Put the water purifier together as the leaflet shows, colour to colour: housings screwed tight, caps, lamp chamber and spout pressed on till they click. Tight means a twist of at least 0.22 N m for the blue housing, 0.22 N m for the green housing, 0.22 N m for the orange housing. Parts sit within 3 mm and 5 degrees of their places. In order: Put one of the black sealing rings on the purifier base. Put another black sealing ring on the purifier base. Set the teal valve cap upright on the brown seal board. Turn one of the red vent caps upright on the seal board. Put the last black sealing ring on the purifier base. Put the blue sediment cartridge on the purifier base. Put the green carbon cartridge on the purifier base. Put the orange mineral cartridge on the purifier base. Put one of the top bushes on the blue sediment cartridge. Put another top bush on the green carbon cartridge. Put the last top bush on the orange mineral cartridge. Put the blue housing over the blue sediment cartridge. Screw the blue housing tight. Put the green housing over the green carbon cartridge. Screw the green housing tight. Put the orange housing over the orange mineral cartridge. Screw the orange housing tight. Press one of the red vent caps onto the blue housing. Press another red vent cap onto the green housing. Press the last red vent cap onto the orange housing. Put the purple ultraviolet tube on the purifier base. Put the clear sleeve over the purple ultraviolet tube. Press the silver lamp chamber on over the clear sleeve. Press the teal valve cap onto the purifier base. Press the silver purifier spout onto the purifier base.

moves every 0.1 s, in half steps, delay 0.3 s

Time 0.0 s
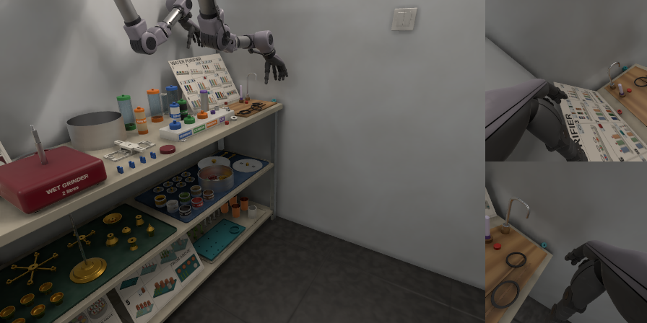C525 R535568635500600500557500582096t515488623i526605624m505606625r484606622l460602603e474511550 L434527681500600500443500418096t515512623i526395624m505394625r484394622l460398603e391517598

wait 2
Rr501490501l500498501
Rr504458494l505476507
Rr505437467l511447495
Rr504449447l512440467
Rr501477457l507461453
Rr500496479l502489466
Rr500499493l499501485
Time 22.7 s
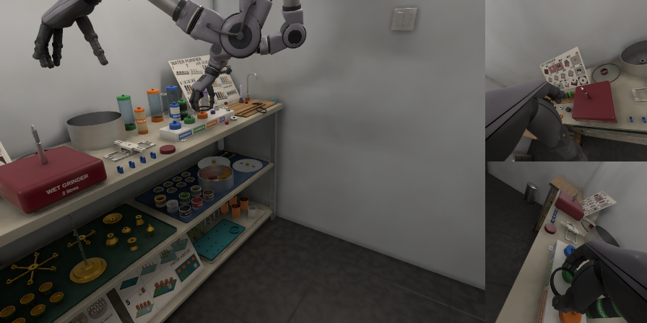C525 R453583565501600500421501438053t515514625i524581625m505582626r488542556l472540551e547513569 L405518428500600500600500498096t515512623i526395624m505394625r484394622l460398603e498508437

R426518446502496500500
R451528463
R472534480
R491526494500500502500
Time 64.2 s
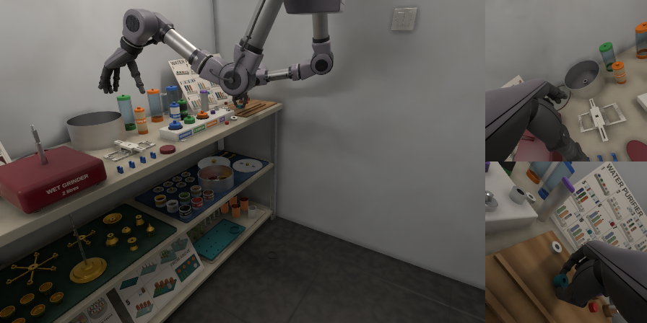C525 R492602647500597523408491539011t515528625i522564626m505545563r488543555l472540551e585542589 L403548495500600500594500467096t515512623i526395624m505394625r484394622l460398603e495538475

Rt500494500i501506500m500499503r500499503l500499502
Rt500492500i501508500m500499506r500497506l500499504
Rr500497507l500499504
Rt500497500m500500506r500498506l500499505
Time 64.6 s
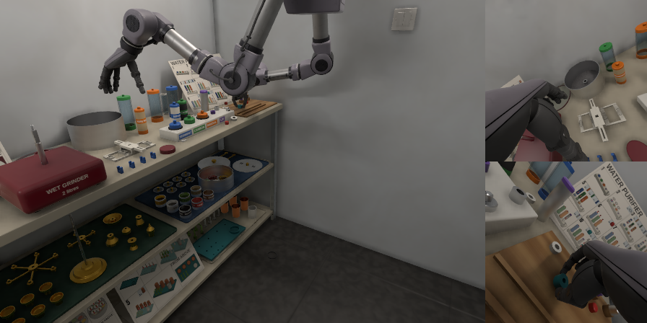C525 R492602647500597523408491539013t515526625i522565626m505545563r488543555l472540551e585542589 L403548495500600500594500467096t515512623i526395624m505394625r484394622l460398603e495538475

Rm500500506r500500505l500499504
R500498500l500499504
R500488500504500498500
R500478498511502495500m500500501
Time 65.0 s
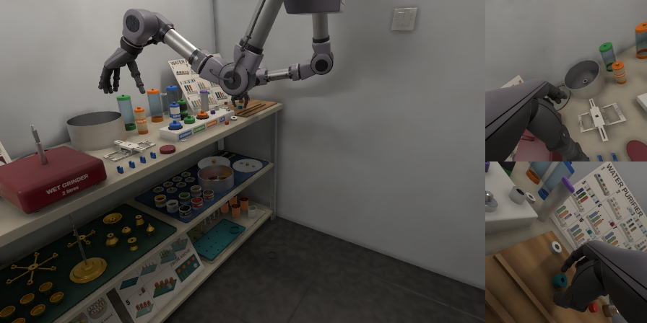C525 R492602647500597523408491539024t515519625i523573626m505544569r489540563l473539555e585542589 L403548495500600500594500467096t515512623i526395624m505394625r484394622l460398603e495538475

R498480496525506489500
R497488492537510486500
R495492491544512483500
R495492491548512483500
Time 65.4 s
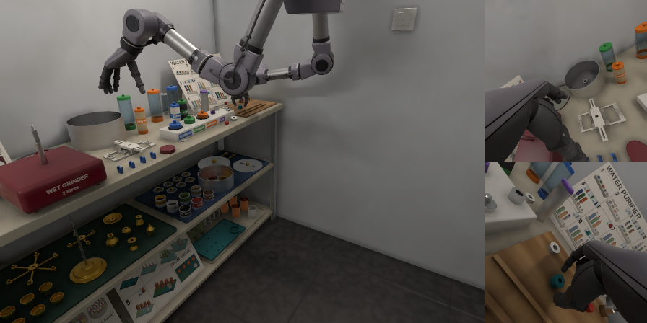C525 R493599647502596527408491539024t515519625i523573626m505544574r489540566l473538559e585542588 L403548495500600500594500467096t515512623i526395624m505394625r484394622l460398603e495538475

R497492490548510483500
R497496490545508485500
R497502494539508488500
R498506496531506490500
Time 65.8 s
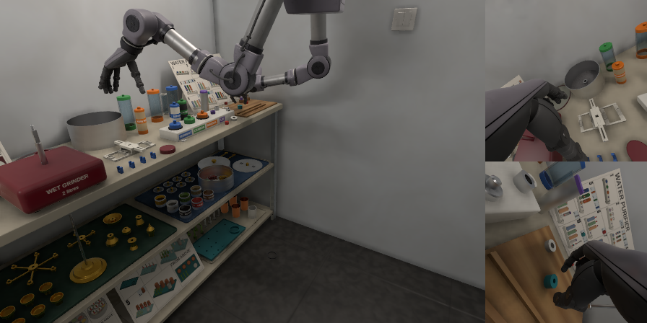C525 R492596647515583553411489543024t515519625i523573626m505544574r489540566l473538559e578545576 L403548495500600500594500467096t515512623i526395624m505394625r484394622l460398603e495538475

R498504498518504496500
hold
hold
hold
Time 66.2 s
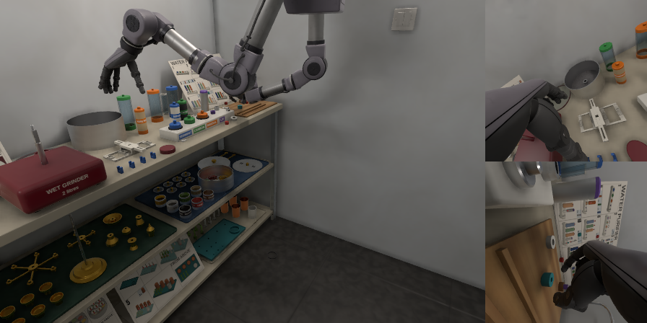C525 R492596646526564572412485545024t515519625i523573626m505544574r489540566l473538559e573545572 L403548495500600500594500467096t515512623i526395624m505394625r484394622l460398603e495538475

R502514500500498498500
R504528500
R502532502
R500526502
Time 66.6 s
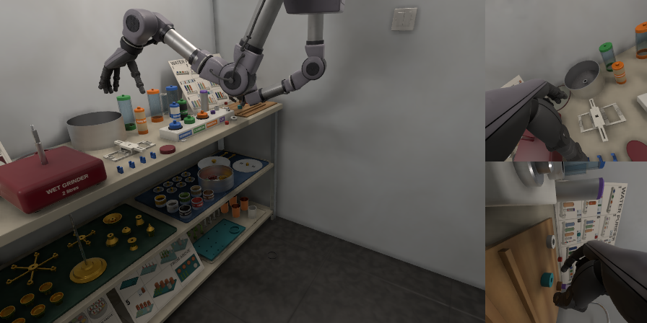C525 R492596646527562574412484545024t515519625i523573626m505544574r489540566l473538559e573545572 L403548495500600500594500467096t515512623i526395624m505394625r484394622l460398603e495538475

R500518500
R500512498500500502500t500503500i500498500
Rt500506500i500494500
R500502500t500509500i499491500
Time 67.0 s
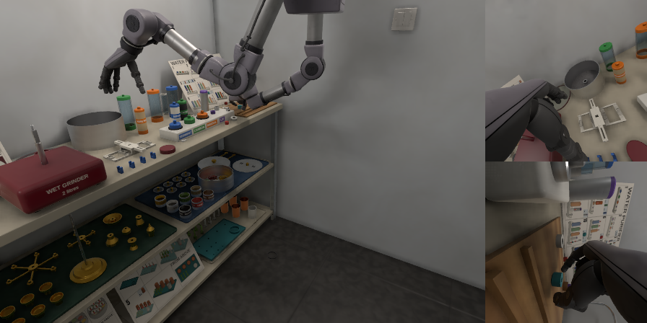C525 R492601646527562574412485544024t515519625i523573626m505544574r489540566l473538559e572545573 L403548495500600500594500467096t515512623i526395624m505394625r484394622l460398603e495538475

Rt501511500i499489500
Ri499494500
Rt500502500
Rt501504499i500494498
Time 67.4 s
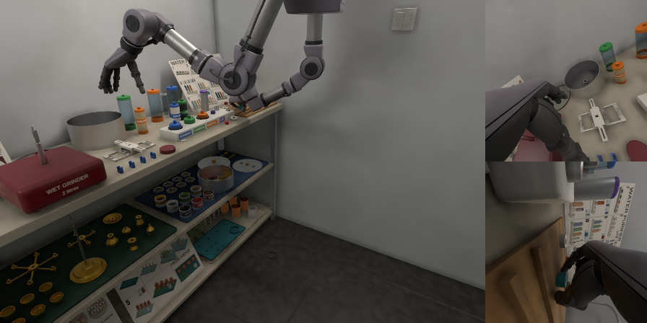C525 R492603646526562574412484544017t515524625i522568626m505544574r489540566l473538559e571545573 L403548495500600500594500467096t515512623i526395624m505394625r484394622l460398603e495538475

Rt501508497i499490496m500500497r500500498l500500498
Rt501512496i499487495r500500497
R500498500i499489496m500500497l500500497
R500494500t502513497i499489497m500500497r500500497
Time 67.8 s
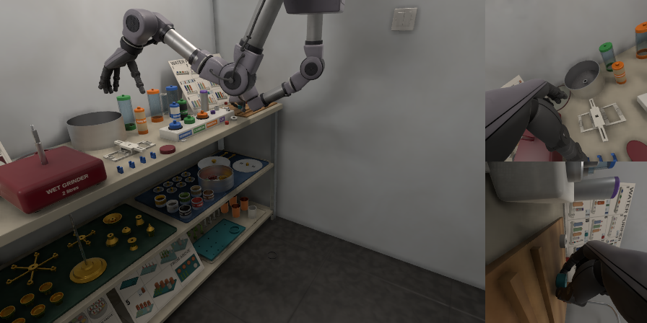C525 R492603646526562574412484544011t515528625i522564626m505544574r489540566l473538559e571545573 L403548495500600500594500467096t515512623i526395624m505394625r484394622l460398603e495538475

R500484502494502505500t503512497m500500497r500500497l500500498
R500476502489506513500m500500497l500500498
R500476504477512525500i499488496m500500497r500500497l500500498
R502484504466518536500
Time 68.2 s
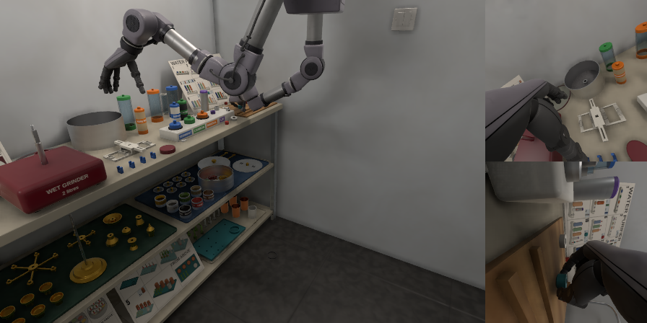C525 R493602646526562574412484544009t514529624i522562625m505544570r489540563l473538556e572545573 L403548495500600500594500467096t515512623i526395624m505394625r484394622l460398603e495538475

R505488506460520541500m500500497r500501497l500501498
R505488508458520541500
R505488509454518539500
R505490509454516537500m500501498r500501499l500501498
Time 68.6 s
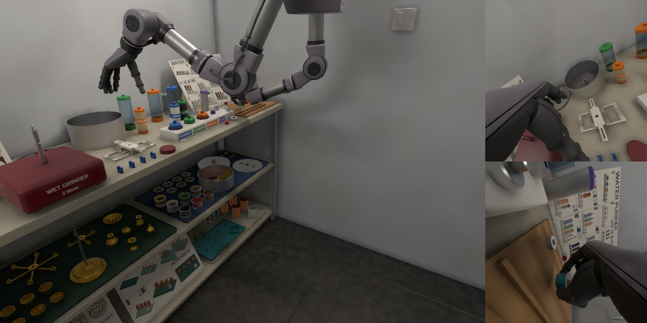C525 R492599646520577561419477554009t514529624i522562626m505544566r489540559l473538554e575545573 L403548495500600500594500467096t515512623i526395624m505394625r484394622l460398603e495538475

R507494509452516538500
R509500511450516536500
R507504511447514534500
R505506509447510534500
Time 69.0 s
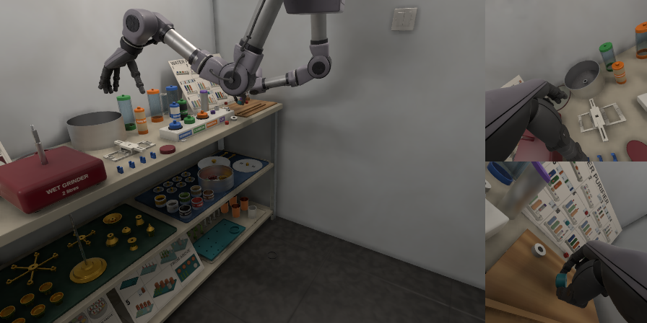C525 R493597646501595532434477572009t514529624i522562626m505544564r488542557l472539552e581544578 L403548495500600500594500467096t515512623i526395624m505394625r484394622l460398603e495538474

R505506508449508532500
R507508507453506529500
R505508508458504525500
R503508506464502520500
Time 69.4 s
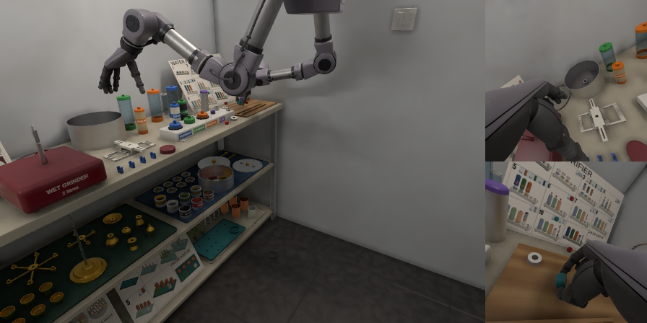C525 R493598647477597497446490584009t514529624i522562626m505545563r488542556l472540551e589540591 L403548495500600500594500467096t515512623i526395624m505394625r484394622l460398603e495538475

R502512504474500515500
R502516502481500512500
R502512500
hold
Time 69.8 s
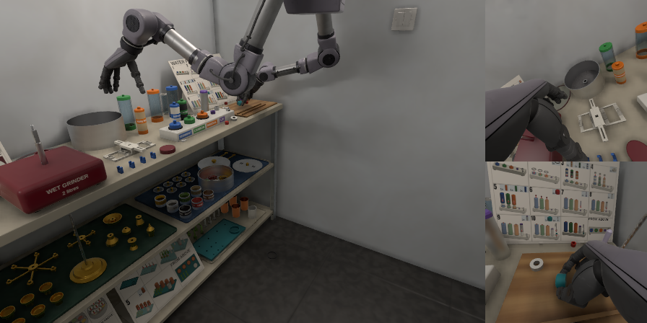C525 R493599647460586469449507586009t514529624i522562626m505545563r488542556l472540551e595535602 L403548495500600500594500467096t515512623i526395624m505394625r484394622l460398603e495538475

hold
R500504500
R500508500t502508498i499491497r500501499
Rt501503499i500497499r500501500
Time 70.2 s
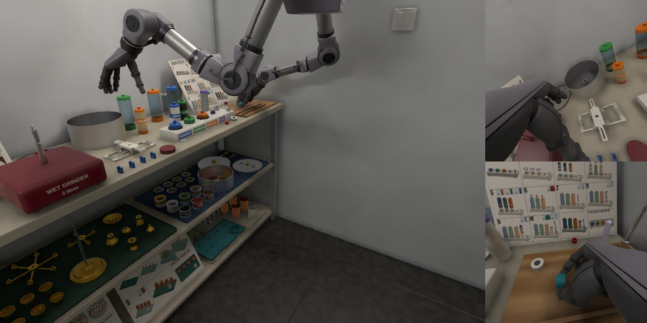C525 R493601647455581462449511585009t514529624i522562626m505545563r488542556l472540551e595534604 L403548495500600500594500467096t515512623i526395624m505394625r484394622l460398603e495538475

Rt500499500i500501500r500499500
Rr500499501
Rt500499500i500501500
hold
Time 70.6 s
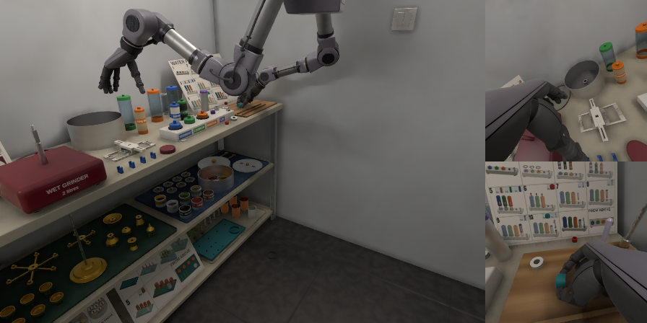C525 R494602647455581462449511585011t514528624i522563626m505545563r488543556l472540551e594534604 L403548495500600500594500467096t515512623i526395624m505394625r484394622l460398603e495538475

Rt500497500i500503500
Rt501494500i501507500m500499503r500499502l500499502
Rt501492500i501509500m500499507r500499505l500499504
Rt501495500m500498507r500498506l500499504
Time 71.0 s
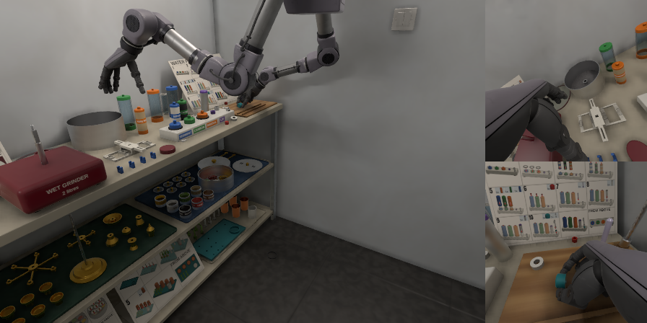C525 R494602647455581462449511585013t514527624i522565626m505545563r488542557l472540551e594534604 L403548495500600500594500467096t515512623i526395624m505394625r484394622l460398603e495538475

Rm500500506r500499506l500499505
Rm500500505l500499504
R500498500r500500503l500499504
R500488498503500494500
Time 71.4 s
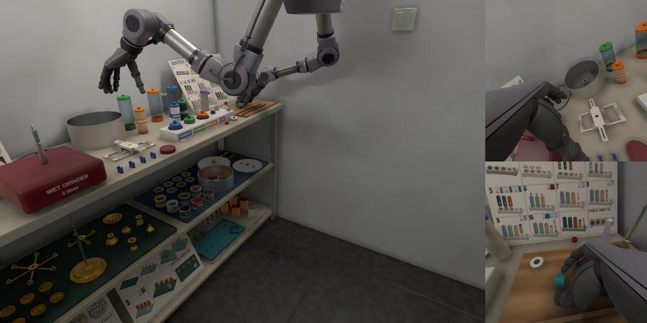C525 R493602647455581462449511585023t515520624i523573626m505543570r489540562l473539555e594534604 L403548495500600500594500467096t515512623i526395624m505394625r484394622l460398603e495538475

R498476498513500487500
R496476496523500473500
R493482495534498462500
R489484493539498455500
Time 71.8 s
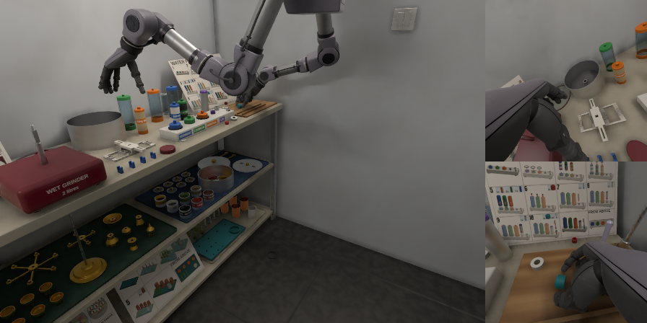C525 R494600647458583464449511585024t515519624i523574626m505543574r489540566l473537559e595534604 L403548495500600500594500467096t515512623i526395624m505394625r484394622l460398603e495538475

R487486491543500453500
R487490491543500451500
R489492489543498451500
R487492491543498451500
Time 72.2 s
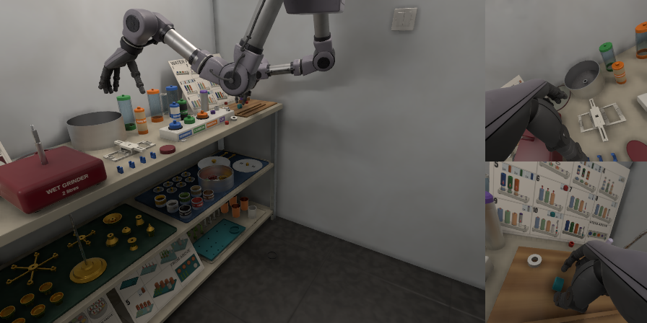C525 R493597647482597486450504587024t515519624i523574626m505543574r489540566l473537560e588539596 L403548495500600500594500467096t515512623i526395624m505394625r484394622l460398603e495538475

R487494489543498451500
R487496489541498453500
R489498489536500460500
R493502493528500467500
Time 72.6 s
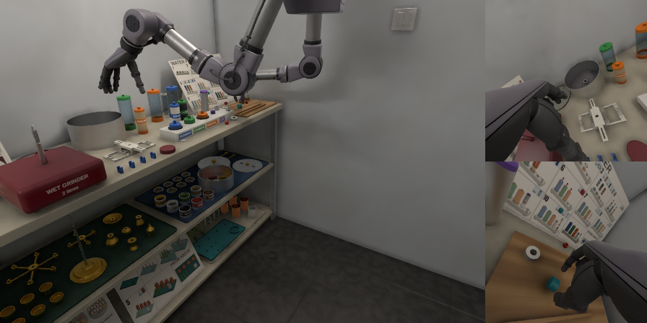C525 R492595647517597516450494586024t515519624i523574626m505543574r489540566l473537560e571545582 L403548495500600500594500467096t515512623i526395624m505394625r484394622l460398603e495538475

R494506497523500473500
R496504498514500482500
hold
hold
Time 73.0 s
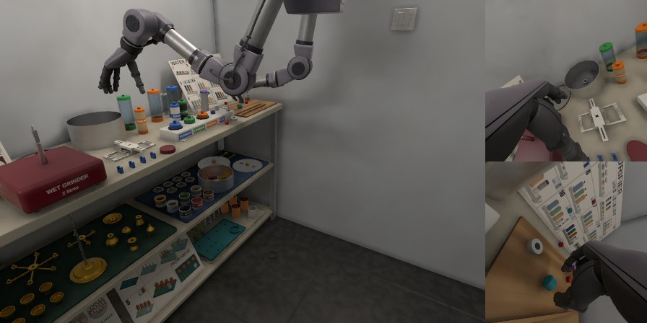C525 R491594646542582538447488584024t515519624i523574626m505543574r489540566l473537560e558545574 L403548495500600500594500467096t515512623i526395624m505394625r484394622l460398603e495538475

hold
R504516502498510502500
R506530503498520502500
R504534504500518502500
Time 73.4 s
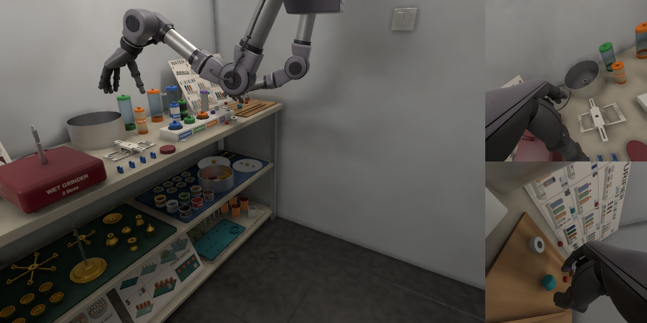C525 R491594646546578542446487583024t515519624i523574626m505543574r489540566l473537560e555545573 L403548495500600500594500467096t515512623i526395624m505394625r484394622l460398603e495538475

R500526502
R500520498
R500512500t500502500i500497500
R500506500t500505500i500494500
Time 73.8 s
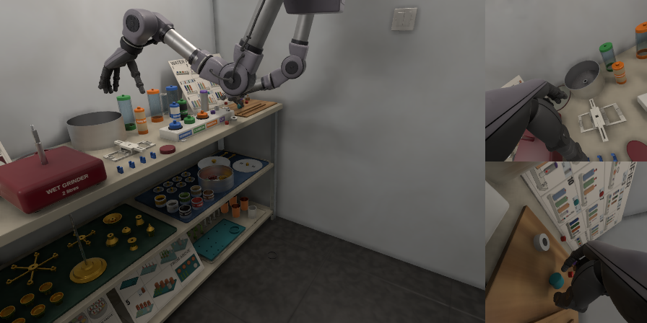C525 R492600646549579536455487589024t515519624i523574626m505543574r489540566l473537560e552544575 L403548495500600500594500467096t515512623i526395624m505394625r484394622l460398603e495538475

Rt500508500i499491500
Rt500510500i499490500
Rt500510500i500494499
Rt500503500i500494499
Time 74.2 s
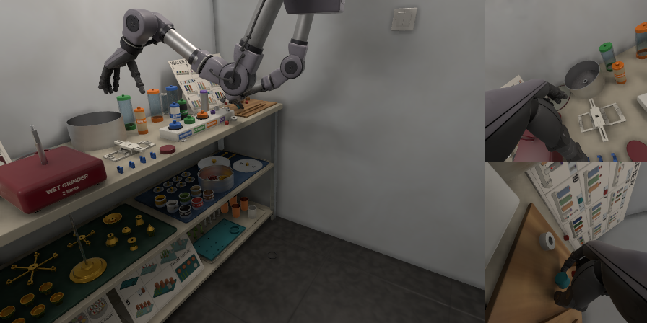C525 R492602646549579536455487589019t515522624i523570626m505543574r489540566l473537560e551544575 L403548495500600500594500467096t515512623i526395624m505394625r484394622l460398603e495538475

hold
Rt501505498i499490497m500500498r500500498l500500498
Rt502511497i499488496m500500497r500500497
Rm500500497l500500497
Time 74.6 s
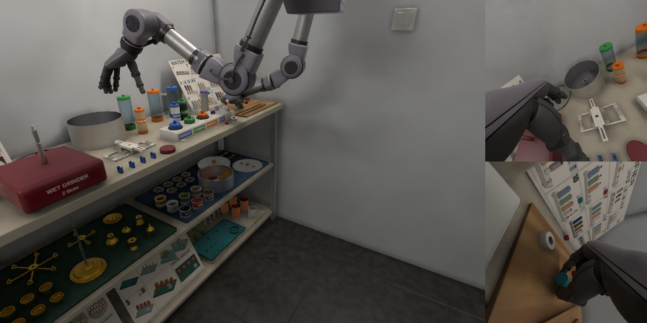C525 R492602646549579536455487588010t515528625i522564626m505543574r489540566l473537560e551544575 L403548495500600500594500467096t515512623i526395624m505394625r484394622l460398603e495538475

Rt502512497i499489497m500500497r500500497
R500498500m500500497r500500497l500500498
R500494500498500500500m500500497l500500498
R500484500494500505500m500500497r500500497l500500498
